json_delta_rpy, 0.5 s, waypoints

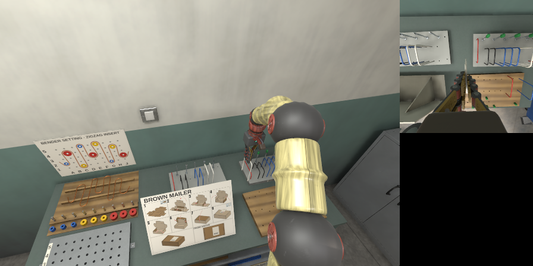R 639 -256 1116, -1 0 -100, -1 -100 0, 3. Base. Camera 61 166 1898, 72 -19 -67, -25 -97 0

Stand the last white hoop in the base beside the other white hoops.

{"arm": {"position": {"x": 71.3, "y": 142.9, "z": -41.8}, "rotation": {"roll": 0.3, "pitch": -0.3, "yaw": 0.0}, "grip": 0.00}, "base": {"forward": 0.0, "left": -0.1, "turn_left": 0.0}}
